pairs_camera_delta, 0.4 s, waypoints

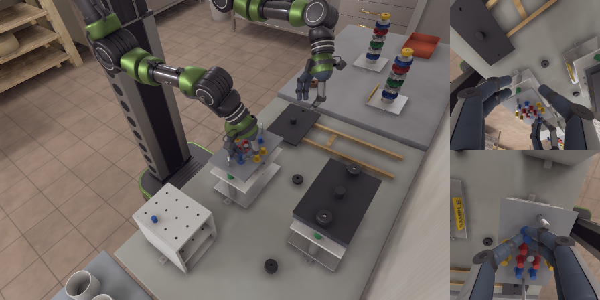R 49 15 819, 5 66 75, -92 -26 30, 2, tips 0 -10 145, 12 9 146, -12 9 146. L 252 -149 855, -11 74 66, 25 66 -71, 43, tips 0 31 145, 12 -29 147, -12 -29 146. Base. Camera 800, -9 -68 -73

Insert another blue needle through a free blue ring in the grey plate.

R: position x=+1 y=+8 z=+9 rotation rx=+0.1 ry=+0.3 rz=+0.4 grip=-2 thumb thumb_x=+0 thumb_y=+7 thumb_z=-3 index index_x=+0 index_y=-6 index_z=-3 middle middle_x=+0 middle_y=-7 middle_z=-3 | L: position x=+0 y=+0 z=+0 grip=+1 thumb thumb_x=+0 thumb_y=+0 thumb_z=+0 index index_x=+0 index_y=+0 index_z=+0 middle middle_x=+0 middle_y=+1 middle_z=+0 | base forward=+0 left=+0 turn_left=+0.0
